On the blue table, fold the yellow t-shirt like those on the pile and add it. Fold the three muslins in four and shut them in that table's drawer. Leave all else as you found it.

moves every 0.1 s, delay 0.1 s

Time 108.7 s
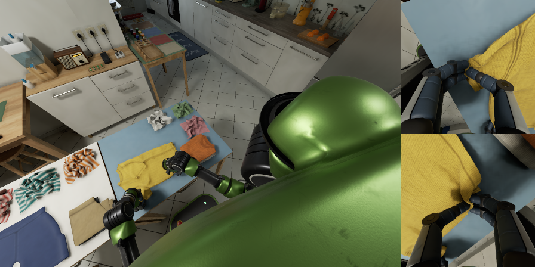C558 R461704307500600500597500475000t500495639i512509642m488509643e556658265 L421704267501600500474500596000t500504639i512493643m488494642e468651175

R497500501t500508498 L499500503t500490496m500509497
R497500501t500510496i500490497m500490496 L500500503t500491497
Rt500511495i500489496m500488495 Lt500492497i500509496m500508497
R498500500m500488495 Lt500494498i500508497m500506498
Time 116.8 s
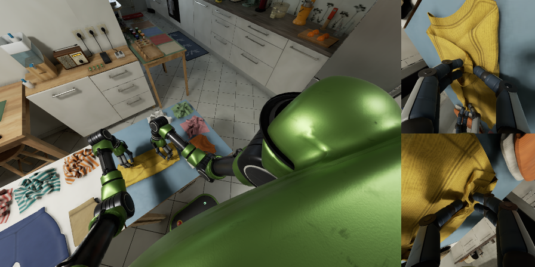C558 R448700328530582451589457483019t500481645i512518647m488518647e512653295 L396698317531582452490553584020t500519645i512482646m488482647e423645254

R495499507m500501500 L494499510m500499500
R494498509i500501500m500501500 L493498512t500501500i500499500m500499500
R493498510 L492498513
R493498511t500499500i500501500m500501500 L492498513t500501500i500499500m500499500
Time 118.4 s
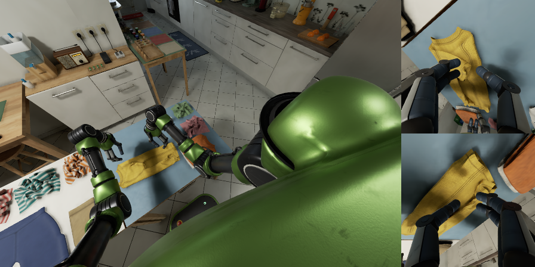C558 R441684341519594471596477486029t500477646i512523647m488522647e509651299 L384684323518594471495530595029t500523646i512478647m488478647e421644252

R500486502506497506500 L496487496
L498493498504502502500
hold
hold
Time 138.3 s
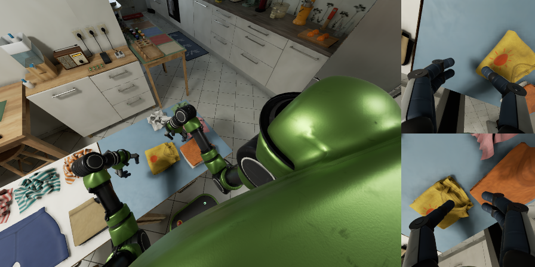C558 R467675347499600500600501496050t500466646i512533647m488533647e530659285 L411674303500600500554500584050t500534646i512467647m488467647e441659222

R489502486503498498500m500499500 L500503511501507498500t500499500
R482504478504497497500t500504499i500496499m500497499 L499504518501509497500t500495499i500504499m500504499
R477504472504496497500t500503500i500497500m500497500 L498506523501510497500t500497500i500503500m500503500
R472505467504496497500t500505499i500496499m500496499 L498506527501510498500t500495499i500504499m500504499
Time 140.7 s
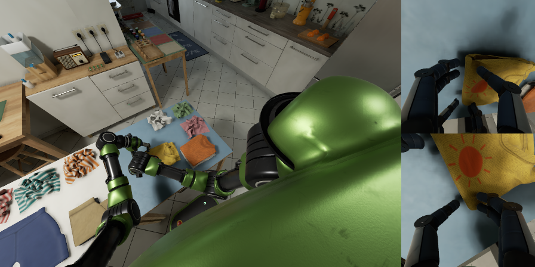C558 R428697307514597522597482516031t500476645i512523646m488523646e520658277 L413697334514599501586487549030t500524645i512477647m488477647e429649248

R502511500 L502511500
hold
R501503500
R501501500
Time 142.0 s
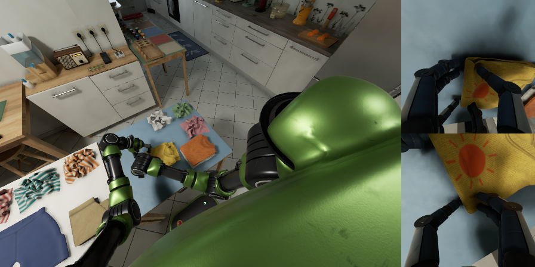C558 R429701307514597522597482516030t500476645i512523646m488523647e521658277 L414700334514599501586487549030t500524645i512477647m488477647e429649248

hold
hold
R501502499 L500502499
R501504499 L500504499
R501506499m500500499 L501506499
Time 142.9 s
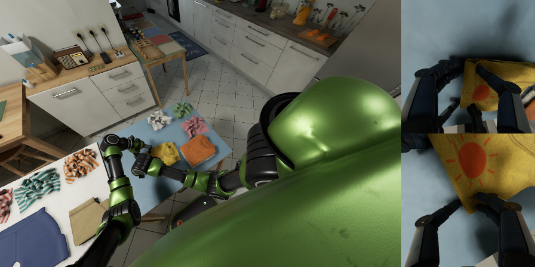C558 R429702308514597522597482516026t500478644i512522646m488521646e521658277 L414702335514599501586487549027t500523645i512478646m488478646e429649248

R505503500t500521491i500482494m500481494 Lt500490497i500508498m500508498
R504503500t500517493i500485495m500483495 L504501501t500499500i500500501m500501500
R503503500t500512495i500489496m500485496 L503501501t500494499i500505499m500505499
R503503500t500511496i500489496 L503501501t500486495i500512496m500511497
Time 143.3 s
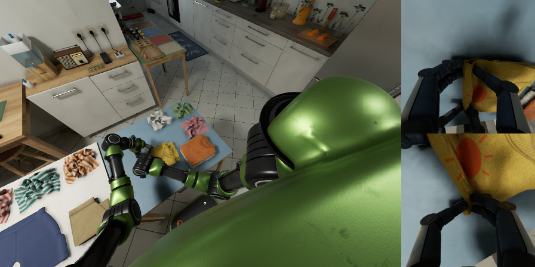C558 R430703308514597522597482516002t500492639i512511643m488511643e522658277 L415703335514599501586487549017t500517643i512483646m488483645e429649248

R504503500m500487496 Lt500480490i500519492m500517493
L502501500t500482491m500516494
Rt500510496i500490497m500489497 Lt500487494i500511496m500511496
Rt500509497i500492497m500490497 Lt500489496i500509497m500509497
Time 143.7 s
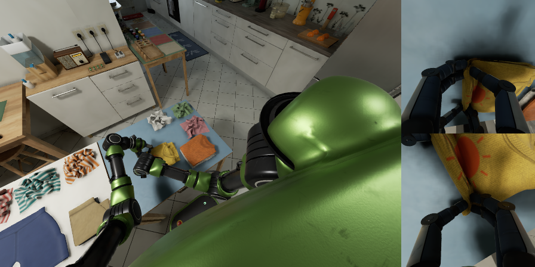C558 R431703308514597522597482516002t500491641i512510644m488510643e523658277 L416703336514599501586487549002t500509641i512491643m488490643e430649249

Rt500508498i500492498m500491498 Lt500490497i500508498
Rt500507498i500494498m500492498 Lt500491497i500507498m500508498
Rt500505499m500493499 Lt500493497i500507498m500507498
Rt500504499i500495498m500494499 Lt500494498i500506498m500506498
R503504500 L501501500m500506498
R504504501i500496499m500495499 L502501501t500495499i500505499m500505499
R504503501 L503501501
R505503501t500504499 L503501501
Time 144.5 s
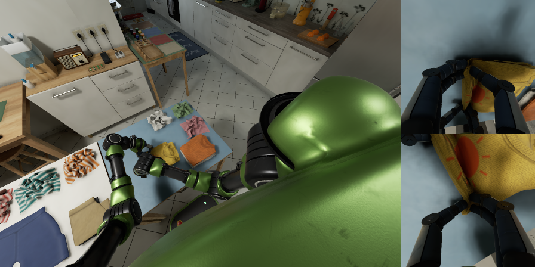C558 R431702308514597522597483516003t500490642i512510645m488509644e523658277 L416703336514599501586487549003t500510642i512490645m488489645e430649249

L503500501
R505503501 L503500501m500506498
hold
R504503500
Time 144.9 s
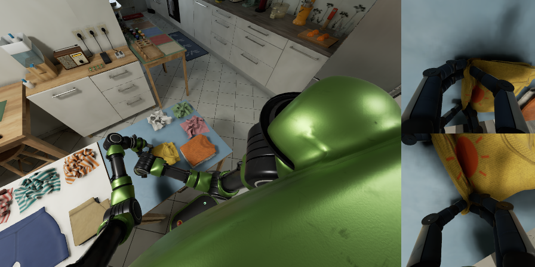C558 R432702308514597522597483516003t500490643i512510645m488508644e524658277 L417702336514599501586487549003t500510643i512490645m488489645e430649249

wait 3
R503502500
R504500500 L502497500
R505496501 L503494501
R505491502 L504489501
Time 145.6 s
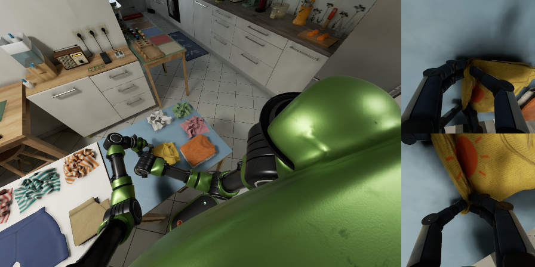C558 R432702308514597522597483516003t500489643i512510645m488508644e524659277 L417702336514599501586487549003t500510643i512490645m488489645e430649249

R505487502t500505498 L504486501
R504484501 L504483501
R504484501i500496499 L504483501
R503485501 L503485501
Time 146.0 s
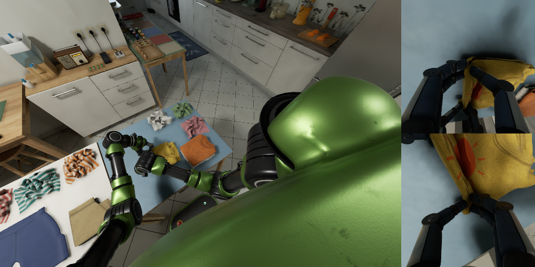C558 R433699309514597522597482516002t500490643i512510645m488508645e525659276 L418698337514599501586487549003t500510643i512491645m488489645e431649249

R503488501 L502488501
Rt500505498m500495499
Ri500496498 L501496500
Rt500506498 L501498500
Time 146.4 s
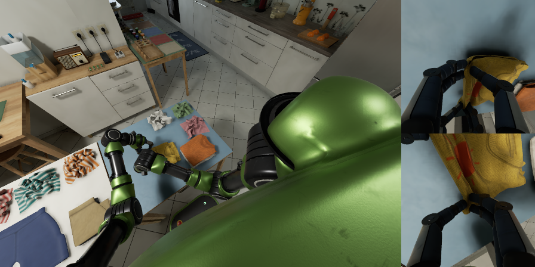C558 R434695309514597522597483516002t500490643i512509645m488508645e525659277 L419694337514599501586487549003t500510643i512491645m488489645e431649249

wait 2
Ri500496498
R501497499 L500498499
R501492499e499493500 L500493499e499493501
R500485499e499486500 L501485500e499485501
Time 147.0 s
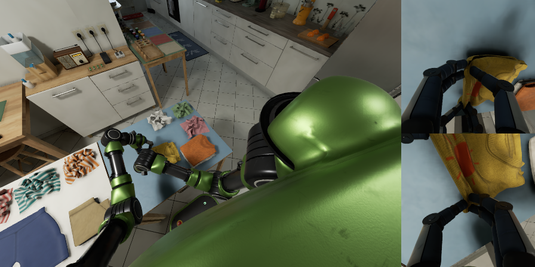C558 R434695309514597522597482516000t500491643i512509645m488507645e524659277 L419694337514599501586487549003t500510643i512491645m488489645e431649249

R500478499e499478500 L501477500e499477502
R501471499e498474501 L501470500e499473502
R501468499e498472501 L501467499e499472502
R501467499e498472501 L501467499e499471502
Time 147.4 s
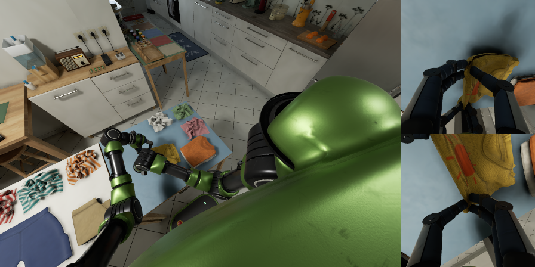C558 R435684312514597522597482516000t500491643i512509645m488507645e525649280 L419683340514599501586487549003t500510643i512491645m488489645e432639253

R501469499e498472501 L501470499e499471501
R501471499e499472500 L500472499e499471501
R501472499e499472500 L500472499e499471501
R501473499e499472500 L500472499e499471501
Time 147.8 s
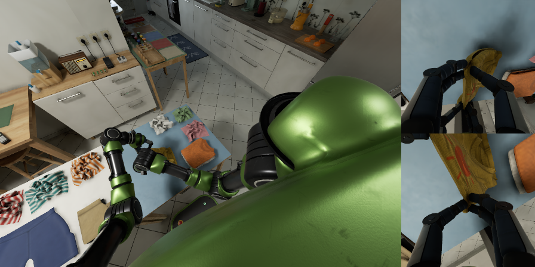C558 R436688312514597522597482515000t500491643i512509645m488507645e525654279 L420688340514599501587487548003t500510643i512491645m488489645e432644252

R501472499e499472500 L501471500e499471502
R501472499e499472500 L501472500e499471502
R501471499e499472501 L501471500e499471502
R501472499e499472500 L501472499e499472501
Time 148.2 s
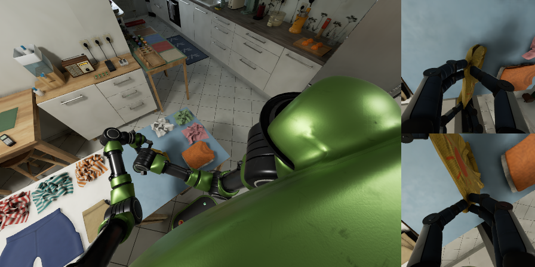C558 R434689304514597522597482516000t500491643i512509645m488507645e524654272 L418688332514599501586487549003t500510643i512491645m488489645e430645245

R501472499e499472500 L501472499e499472501
R501475499e500472500 L501475499e499472501
R501481499e500475500 L501481499e499474501
R501489499 L500489499
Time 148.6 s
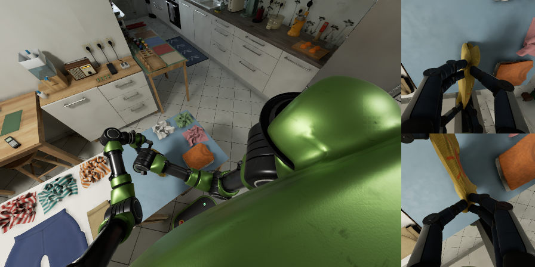C557 R432686313514597522597482516000t500491643i512509645m488507645e522652280 L417686341514599501586487549003t500510643i512491645m488489645e429642253

hold
hold
L501498500
hold
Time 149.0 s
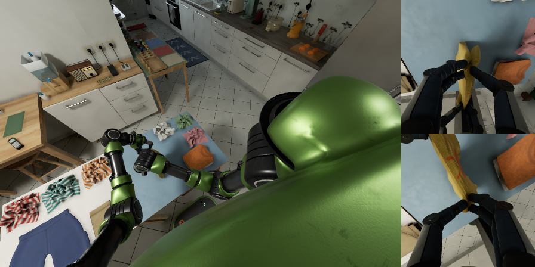C558 R436690312514597522597482516000t500491643i512509645m488507645e526654279 L420689339514599501586487549003t500510643i512491645m488489645e432644252

hold
hold
hold
hold
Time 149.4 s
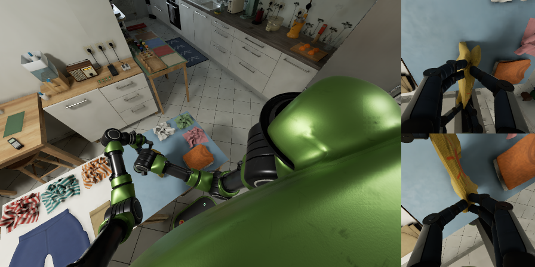C558 R436690311514597522597482516000t500491643i512509645m488507645e526654279 L420689340514599501586487549003t500510643i512491645m488489645e433644252

hold
hold
hold
hold
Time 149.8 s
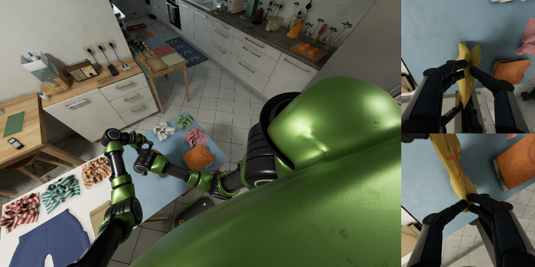C558 R436690311514597522597482516000t500491643i512509645m488507645e526654279 L420689340514599501586487549003t500510643i512491645m488489645e433644252

hold
hold
hold
hold
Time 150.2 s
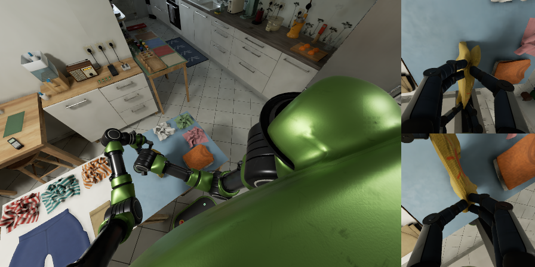C558 R436690311514597522597482516000t500491643i512509645m488507645e526654279 L420689340514599501586487549003t500510643i512491645m488489645e433644252

hold
hold
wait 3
B496495500
B489484500
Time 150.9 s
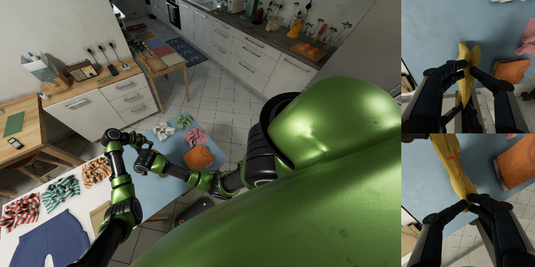C558 R436690311514597522597482516000t500491643i512509645m488507645e526654279 L420689340514599501586487549003t500510643i512491645m488489645e433644252

B480471500
B476464500
B477465500
R504498500 B483474500
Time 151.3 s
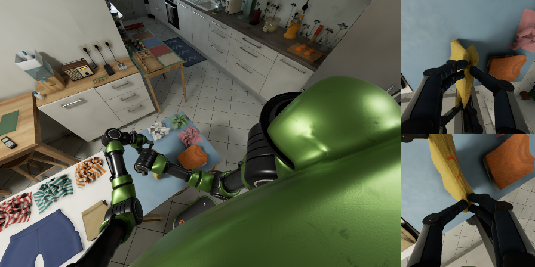C558 R438690312514597522597482516000t500491643i512509645m488507645e527654280 L422689340514599501586487550003t500510643i512491645m488489645e433645252

B492488500
hold
hold
hold
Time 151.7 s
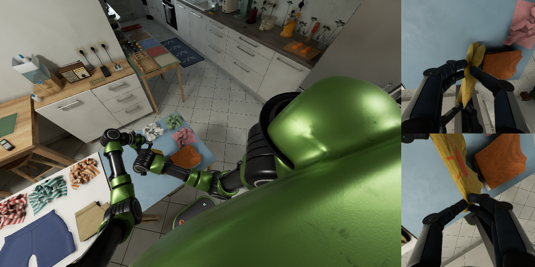C559 R430693309514597522597483515000t500491643i512509645m488507645e519658276 L415693337514599501587488548003t500510643i512491645m488489645e425648250

hold
hold
hold
hold
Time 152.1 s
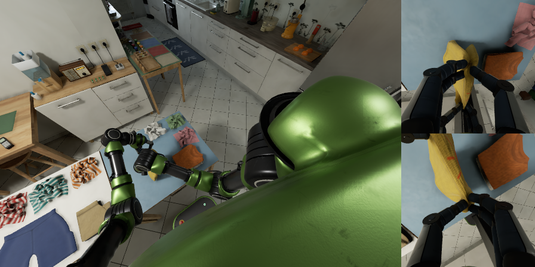C558 R432687312514597522597482515000t500491643i512509645m488507645e522652279 L417687340514599501587487548003t500510643i512491645m488489645e428642252

hold
hold
hold
hold
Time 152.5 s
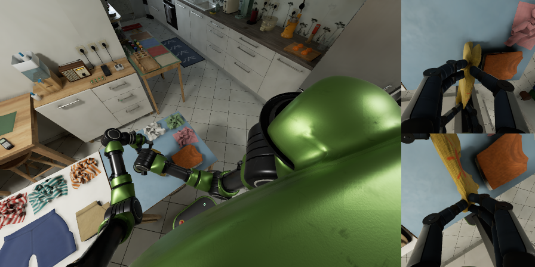C558 R432690311514597522597482516000t500491643i512509645m488507645e523654279 L417689339514599501586487549003t500510643i512491645m488489645e429644252

hold
hold
hold
hold
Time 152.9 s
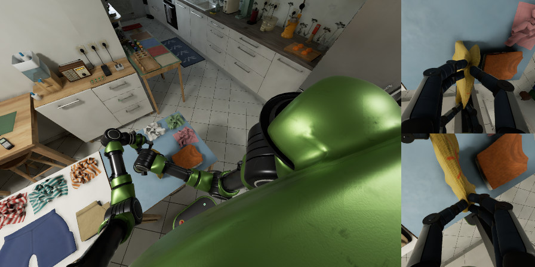C558 R433690310514597522597482516000t500491643i512509645m488507645e523654277 L417689338514599501586487549003t500510643i512491645m488489645e429644250

hold
hold
hold
R504494500 L503494500
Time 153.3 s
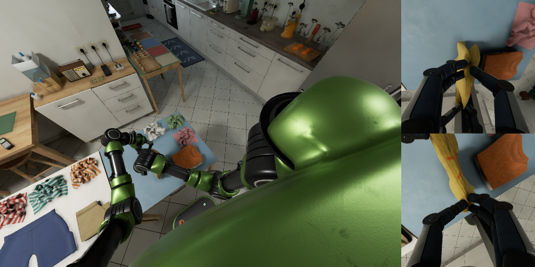C558 R433690310514597522597482516000t500491643i512509645m488507645e523654277 L417689338514599501586487549003t500510643i512491645m488489645e430644250

R507488502500501500500 L505488501500499499500
R510481503 L508481502500499498500
R512477504500502501500 L510477502500499497500
R514475505 L511474503
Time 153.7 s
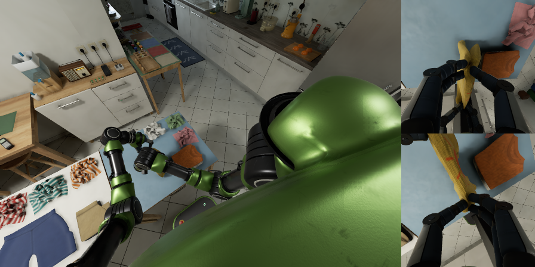C558 R434687310514597522597482515000t500491643i512509645m488507645e523654277 L418686338515599501586487550003t500510643i512491645m488489645e430644250

R516475505 L513475504501499498500
R517479506501501500500i500496499 L514478505501499498500
R518484507 L516484505500499497500
R521490508501502500500 L518490506
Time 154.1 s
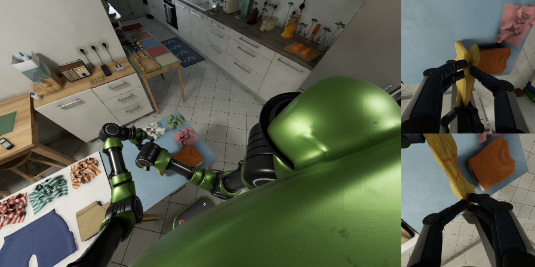C558 R440678312513597522598483514000t500491643i512509645m488507645e525654277 L423678340518598502585484551003t500510643i512491645m488489645e430644251

R524495510500502499500m500496498 L520495508500499497500
R528498511500502499500 L525498510500499498500
R531499514500502499500t500505498 L530499513500499498500
R536500516 L534499515500499498500
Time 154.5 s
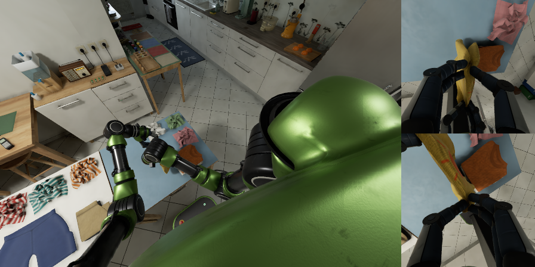C558 R447677316514597522598483512000t500491643i512509645m488507645e529655276 L430676343521598502584481551003t500510643i512491645m488489645e432643253

R540500518500502500500 L538499517500499498500
R543500519500502500500 L541499519500498497500
R545499520500502499500 L544499520
R546499521501502499500 L545499521500499498500
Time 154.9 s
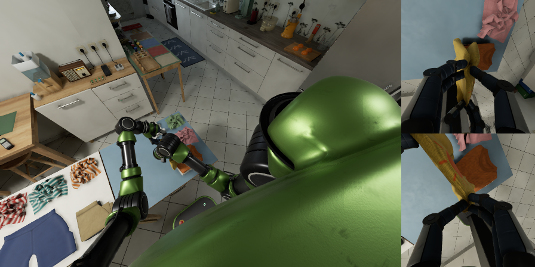C558 R460677322515597521598483510000t500491643i512509645m488507645e537655273 L442676349523597501582480553003t500510643i512491645m488489645e435642256

R547499522501502499500 L546499522500499498500
R548500523501502499500i500496498 L547499522500499497500
R548500522500502499500 L547498522
R546499522500502499500 L546499521500499498500
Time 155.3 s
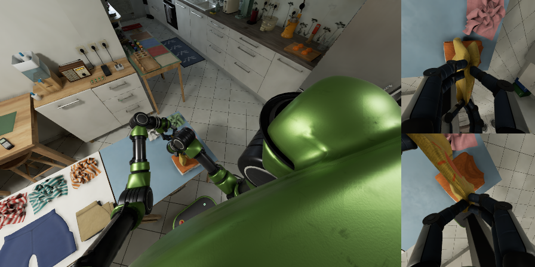C558 R476677332516596521598482508000t500491643i512509645m488507645e544655270 L457676358525597501581478554003t500510643i512491645m488489645e440640262

R544499521500502499500m500496499 L544499521500498498500
R542499520500502499500 L541499520500498497500
R540500518501502499500 L539498519
R536499516501502499500 L535499517501499497500
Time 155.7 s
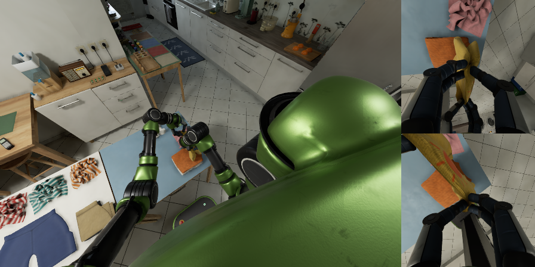C558 R490677339517596520598482506000t500491643i512508645m488506645e545654265 L471676365528596501580476555003t500510643i512491645m488489645e444636268

R531499514501502499500 L531498515
R526499511500502499500 L525499511500498498500
R521499509500502499500 L520498509500498498500
R513499505 L512499505
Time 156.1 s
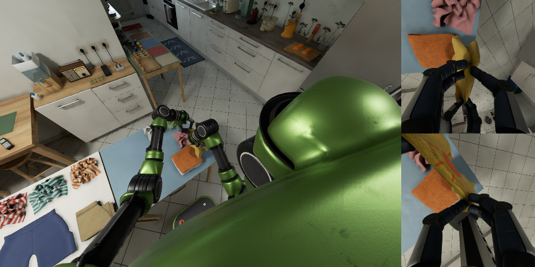C558 R500677344517596520598481504000t500491643i512508645m488506645e544654263 L482676370530595501579475556003t500510643i512491645m488489645e448632273

hold
R502500499
L500499498
hold
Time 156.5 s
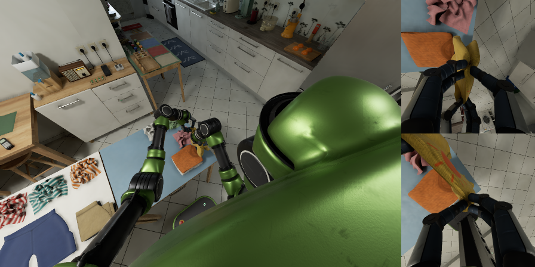C558 R503677346518596520598481503000t500491643i512508645m488506645e543654262 L484676372531595502578474557003t500510643i512491645m488489645e450631274

hold
R500501498501500499500 L500502498500500499500
R499504498 L499505498501500498500
R498509497502500499500 L498509497
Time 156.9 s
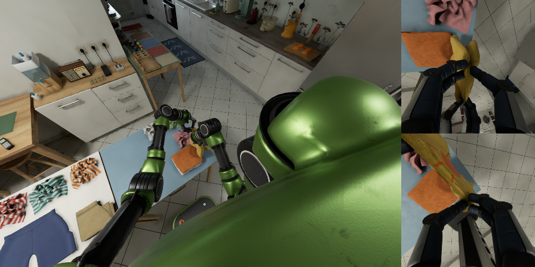C558 R503677346519596521598480503000t500491643i512508645m488506645e543654262 L484676372531595502578473557003t500510643i512491645m488489645e450631274

R497513496502500499500 L497513496501500498500
R496516495 L496515496501500498500
R495517495502500499500 L495517495501500498500
R493517493502499498500 L492517493502500497500
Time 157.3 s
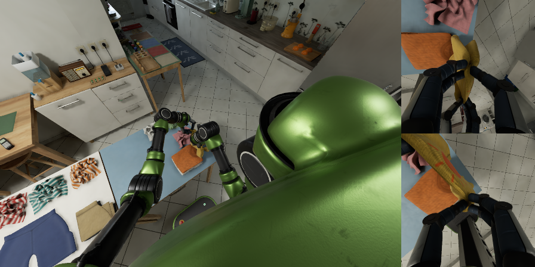C558 R502682345520595522598479502000t500491643i512508645m488506645e545654260 L483681371533594503577471557003t500510643i512491645m488489645e449632273

R490517490503498497500 L489517491502500497500
R485517486504497496500 L484518487503499496500
R480518483504497496500 L480517484503499496500
R477519481504497496500 L476519480503499496500
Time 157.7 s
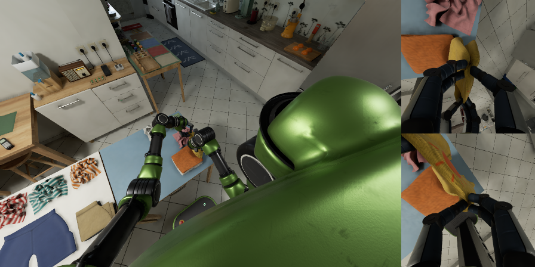C558 R498688342523594526597476504000t500491643i512508645m488506645e548653258 L480687368537593505576467556003t500510643i512491645m488489645e447635270

R474519480504497497500 L474519480503500496500
R474519480504497497500 L474520480503500496500
R475519480504497497500 L475520481503500496500
R477519481504497497500 L477519482503499496500
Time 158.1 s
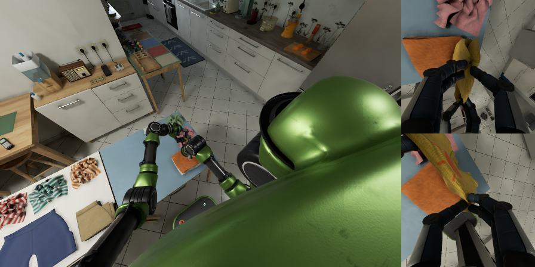C558 R490694336526592531596471506000t500491643i512508645m488506645e553653259 L472694362541591509574461555003t500510643i512491645m488489645e443640263

R479520483503497497500 L479519483503499496500
R480519484503497497500 L480519483503499496500
R481519485503497496500 L481519484504500497500
R481519485503497496500 L481519485503500497500
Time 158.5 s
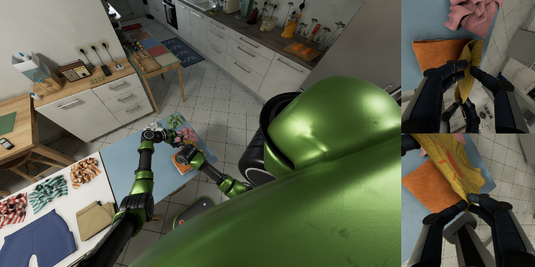C558 R483701331529589535594467508000t500491643i512508645m488506645e555653263 L465700357545588512571456555003t500510643i512491645m488489645e440643257

R482519485503497496500 L482519486503500497500
R483519486502497497500 L482519487503499497500
R484519487502498497500 L483520487503499497500
R484520488502498497500 L484520488503499498500
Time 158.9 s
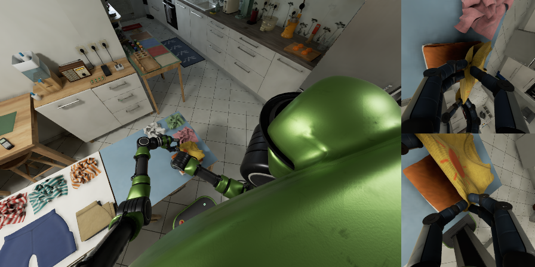C558 R477707327531587539592462510000t500491643i512508645m488506645e553653267 L459707353548586516570452553003t500510643i512491645m488490645e438645254

R485521488502497497500 L485521488503500498500
R485522488502497497500 L486522488503500498500
R486523488501497497500 L486522488503500498500
R487522489501498497500 L486522489503499498500
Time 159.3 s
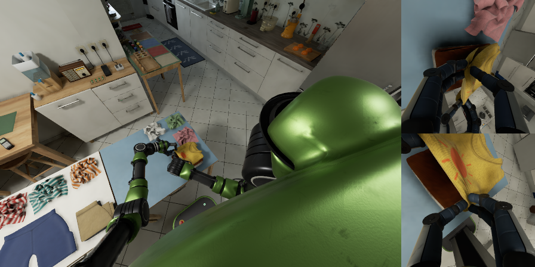C558 R472714323534584542590458511000t500491643i512508645m488506645e550654270 L454714349550584519568448552003t500510643i512491645m488490645e436645252

R487521489501498497500 L487520490502499498500
R489517491501497497500 L489517491502499498500
R492514492501497497500 L492513493502500498500
R495508495 L495509495502500499500
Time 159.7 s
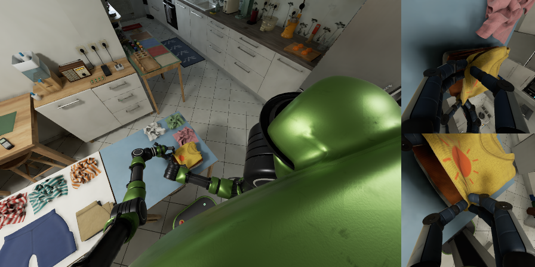C558 R468721320536583544588455513000t500491643i512508645m488506645e546655273 L450720346552583521566445551003t500510643i512491645m488490645e434645252

R498504497
hold
hold
hold
R500501499t500511495i500491496m500491496 L500501499t500488495i500510496m500510496
